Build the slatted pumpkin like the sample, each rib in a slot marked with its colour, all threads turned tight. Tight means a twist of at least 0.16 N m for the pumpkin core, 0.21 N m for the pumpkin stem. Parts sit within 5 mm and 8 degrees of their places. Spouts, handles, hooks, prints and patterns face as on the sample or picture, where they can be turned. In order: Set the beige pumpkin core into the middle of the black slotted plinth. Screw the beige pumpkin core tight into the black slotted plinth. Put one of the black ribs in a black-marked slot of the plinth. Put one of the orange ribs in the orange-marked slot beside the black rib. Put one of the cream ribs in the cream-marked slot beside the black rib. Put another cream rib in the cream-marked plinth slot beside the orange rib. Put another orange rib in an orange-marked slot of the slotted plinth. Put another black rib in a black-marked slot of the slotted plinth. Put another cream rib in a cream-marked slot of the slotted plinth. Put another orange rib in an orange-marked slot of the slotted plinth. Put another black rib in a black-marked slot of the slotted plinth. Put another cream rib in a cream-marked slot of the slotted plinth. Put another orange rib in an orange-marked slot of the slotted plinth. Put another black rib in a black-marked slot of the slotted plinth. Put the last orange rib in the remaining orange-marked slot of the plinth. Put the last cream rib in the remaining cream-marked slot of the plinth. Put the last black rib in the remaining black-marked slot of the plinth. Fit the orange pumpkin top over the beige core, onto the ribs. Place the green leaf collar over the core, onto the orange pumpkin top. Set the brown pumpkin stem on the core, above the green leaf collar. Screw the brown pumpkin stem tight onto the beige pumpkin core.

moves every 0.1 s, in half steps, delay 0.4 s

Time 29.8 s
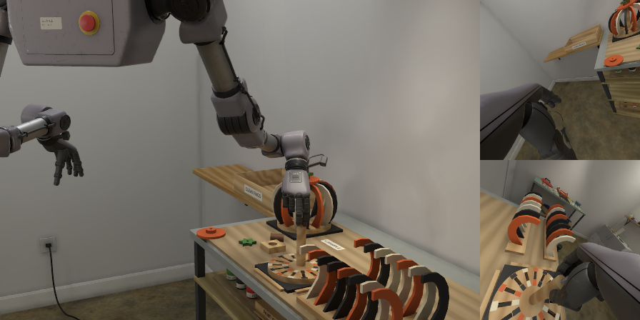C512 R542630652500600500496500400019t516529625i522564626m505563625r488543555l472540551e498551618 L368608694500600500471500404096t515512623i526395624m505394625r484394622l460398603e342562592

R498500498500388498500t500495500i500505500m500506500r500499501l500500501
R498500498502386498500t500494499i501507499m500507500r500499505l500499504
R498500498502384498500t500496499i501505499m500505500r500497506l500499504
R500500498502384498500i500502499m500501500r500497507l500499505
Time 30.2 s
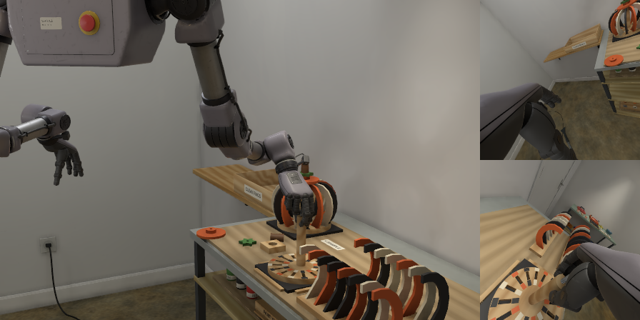C512 R541630652499600499550499413023t515528625i522566626m505565625r488543555l472540551e490558610 L368608694500600500471500404096t515512623i526395624m505394625r484394622l460398603e342562592

R502500500502386498500i500499500r500499505l500499504
R500500498502386500500r500500504l500499504
R500500498502386500500r500501503
R502500498502384500500r500500502
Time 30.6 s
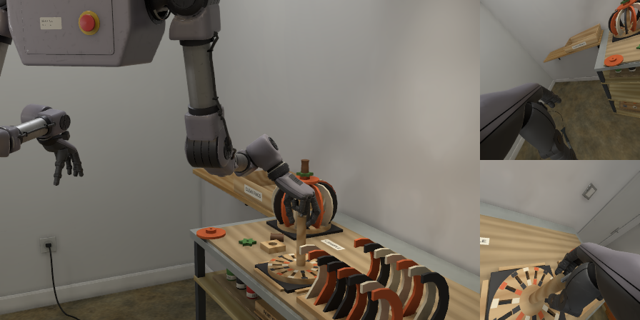C512 R541630652500600499597500476035t515522624i523572625m505572625r489541560l473539555e481565589 L368608694500600500471500404096t515512623i526395624m505394625r484394622l460398603e342562592

R502498500504388500500
R502498500504388500500
R502498500502388502500
R502498502502390502500
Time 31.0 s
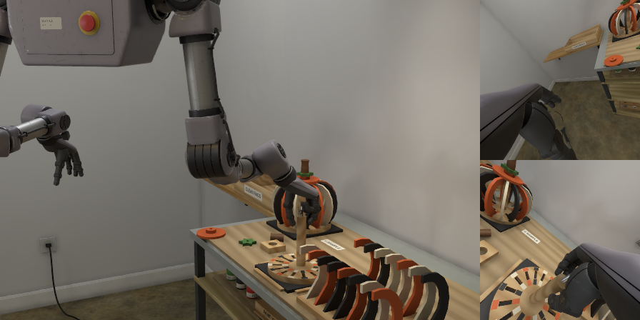C512 R541630651501600500585500553034t515522624i523571625m505571625r489540565l473538559e483566569 L368608694500600500471500404096t515512623i526395624m505394625r484394622l460398603e342562592

R502496502502388502500
R502496500502388504500
R502496500502388504500
R502496502500386504500
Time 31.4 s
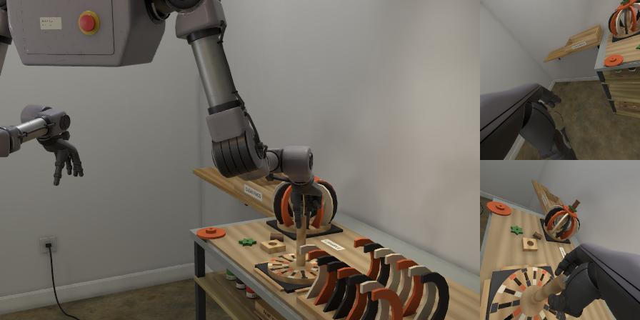C512 R541630651501600500522499598034t515522624i523571625m505571625r489540566l473538559e497562558 L368608694500600500471500404096t515512623i526395624m505394625r484394622l460398603e342562592

R498498502500384504500
R498496502500384504500
R498498500498384502500
R500498502498384502500
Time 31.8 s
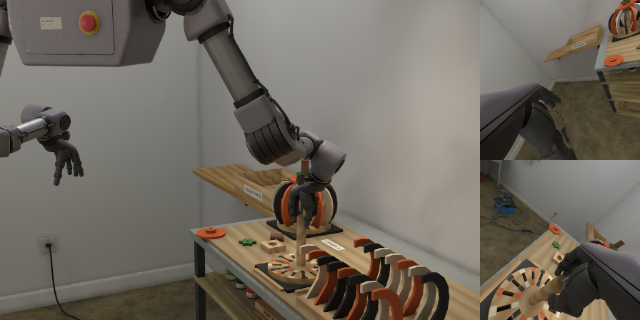C512 R542630651501600501446499584034t515522624i523571625m505571625r489540566l473538559e515556565 L368608694500600500471500404096t515512623i526395624m505394625r484394622l460398603e342562592

R500496504498388502500t500502500i500497500m500497500
R500494502498398500500t500504500i500495500m500495500
R500496500496414498500
R500498500496432498500t500503500i500495500m500495500
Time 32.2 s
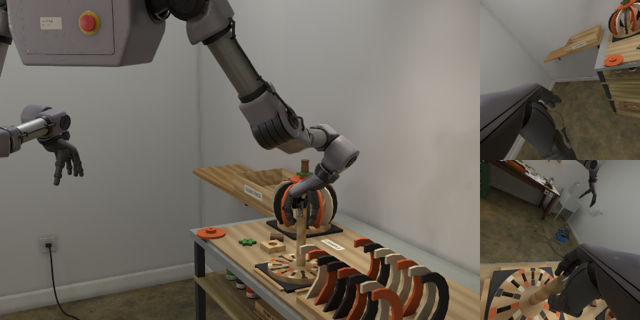C512 R542630651500600501402499518034t515522624i523571625m505571625r489540566l473538559e519553590 L368608694500600500471500404096t515512623i526395624m505394625r484394622l460398603e342562592

R500498500498454498500t500503500i500495500m500495500
Ri500497500m500495500
R500500500498494500500t500503501i500501500m500498500
Rt500501500i500498500
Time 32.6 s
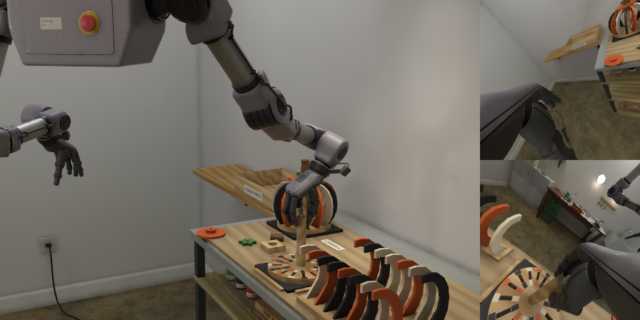C512 R542630652499600501412500453026t515526624i522567625m505566625r489540566l473538559e514546614 L368608694500600500471500404096t515512623i526395624m505394625r484394622l460398603e342562592

Rt500506499i500495499m500498499r500500499l500500499
Rt500507498i499492498m500495498r500500497l500500497
R500500500500508500500i500494498
R500498500500526500500t501509498i499493498m500494498r500500497
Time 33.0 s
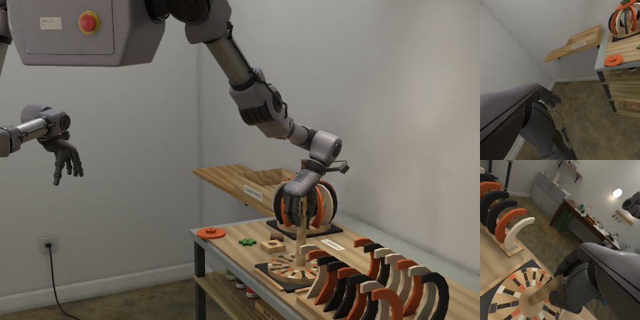C512 R542630652499600500419500441022t515527625i522565626m505563626r489540566l473538559e511545619 L368608694500600500471500404096t515512623i526395624m505394625r484394622l460398603e342562592

R500498500500548500500r500500497l500500498
R500498500500570502500l500500498
R500498500500590502500t502511497r500500497l500500498
R500498498500604502500t502512497i499492498m500494498r500501497l500501498
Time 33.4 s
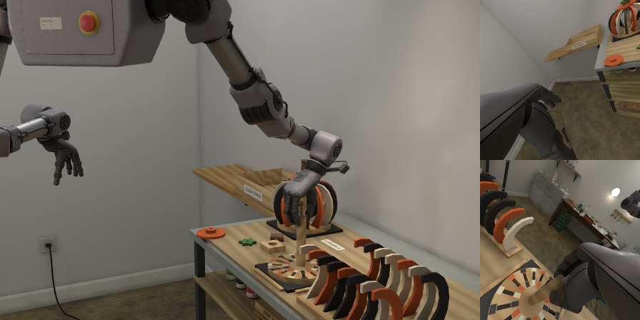C512 R542630652500600500417500444020t515528624i522564625m505562625r489540563l473538557e512544619 L368608694500600500471500404096t515512623i526395624m505394625r484394622l460398603e342562592

R498498498502610502500t502513497l500501498
R498498498502616502500r500501497l500501498
R500498498502616502500r500501498l500501498
R500498498502616502500
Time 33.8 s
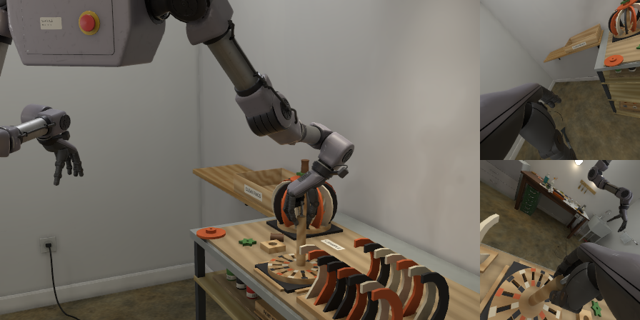C512 R542630652499600499400499493019t515528624i522563625m505562625r489540560l473538554e516549607 L368608694500600500471500404096t515512623i526395624m505394625r484394622l460398603e342562592

R500498498504614500500
R498498500504614500500r500501499l500501499
R496498500502614498500
R496500500502614498500
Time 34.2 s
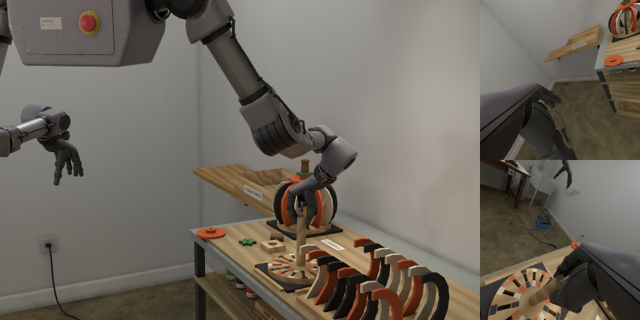C512 R542630652499600500426499567019t514528624i522563626m505561625r488542557l472539552e519554579 L368608694500600500471500404096t515512623i526395624m505394625r484394622l460398603e342562592

R496500500502612498500
R498500500500610498500
R498500500498612498500
R498500502498612498500
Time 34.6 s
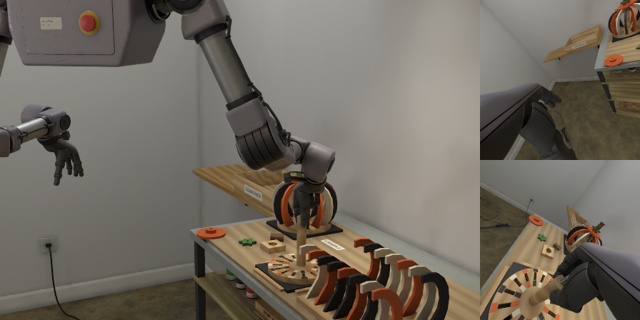C512 R542629651499600501497499600019t514529624i522563626m505562625r488543556l472540551e510558560 L368608694500600500471500404096t515512623i526395624m505394625r484394622l460398603e342562592

R496500502500614498500
R496500500500614498500
R496500502498616498500
R498500502496616500500
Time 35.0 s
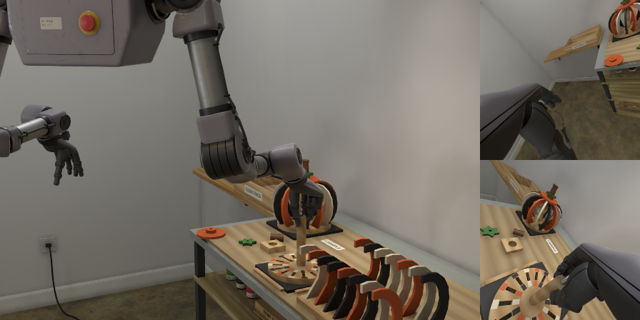C512 R542629651500600501568499573019t515529624i522563626m505562626r488543556l472540551e491564561 L368608694500600500471500404096t515512623i526395624m505394625r484394622l460398603e342562592

R496500502498618500500
R498500500498614500500t503512496
R498498502496616500500
R498498502496616502500
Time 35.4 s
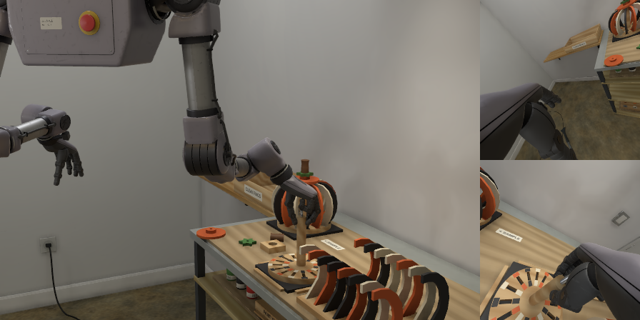C512 R542630651501600501600499501019t515529624i522564626m505562626r488543556l472540551e481567576 L368608694500600500471500404096t515512623i526395624m505394625r484394622l460398603e342562592

R498498502498614502500
R500500502500604502500
R500500502500590502500
R500500502500572502500
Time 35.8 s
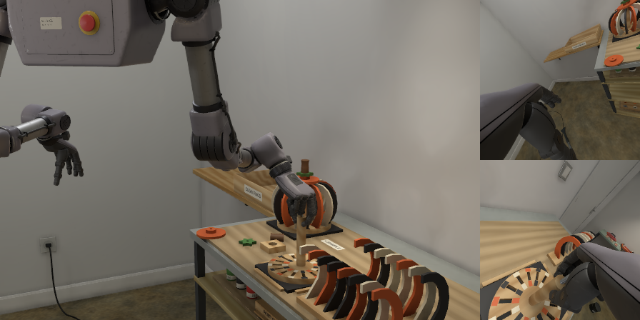C512 R542630651501600500570499429019t516529624i522564626m505561625r488543556l472540551e483563597 L368608694500600500471500404096t515512623i526395624m505394625r484394622l460398603e342562592

R500500502500552502500
R500500502500526502500
hold
hold
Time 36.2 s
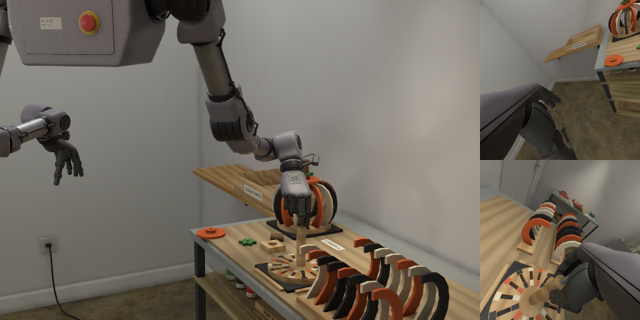C512 R542630652500600500508500400019t516529624i522563626m505561625r488543556l472540551e494555614 L368608694500600500471500404096t515512623i526395624m505394625r484394622l460398603e342562592

R500500500500480500500t501508498i500494498m500496498
R500502500498458500500t500502500i500499500m500499500
R498502500498432500500t500499500i500501500m500501500
R500500502500414500500
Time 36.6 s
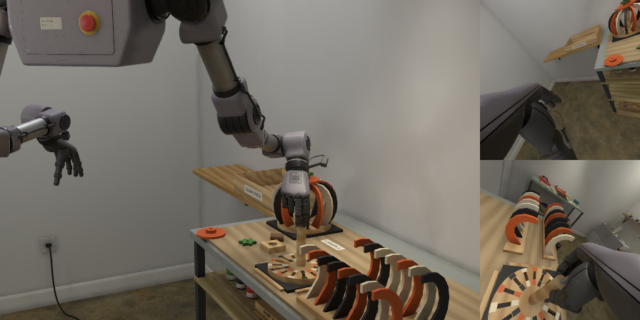C512 R542630652500600500491500400019t516529624i522563626m505561625r488543556l472540551e498551618 L368608694500600500471500404096t515512623i526395624m505394625r484394622l460398603e342562592

R498502500500396500500t500499500i500501500m500501500
R498500500500384498500t500499500m500501500
R498500500500380498500t500496500i500503500m500503500
R498500500500378498500t500494500i501507499m500508499r500499504l500499503
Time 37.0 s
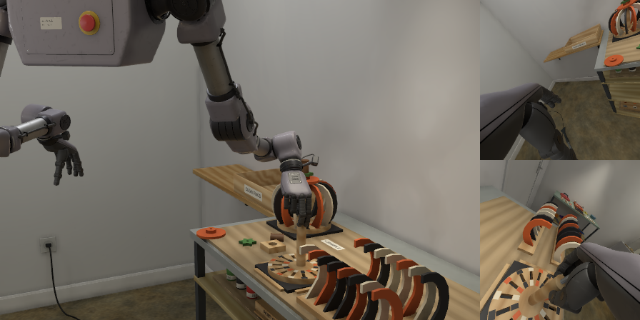C512 R542630652500600499525499403021t516528624i522565626m505563626r488543556l472540551e494554615 L368608694500600500471500404096t515512623i526395624m505394625r484394622l460398603e342562592

R500500500500376498500t499496500m500508499r500498506l501498505
R500500498502378498500t499499500i500503499m500505499r500497507l501498506
R500500498502378500500m500501500r500499505l500498505
R500500498502376500500i500499500r500500504l500499504
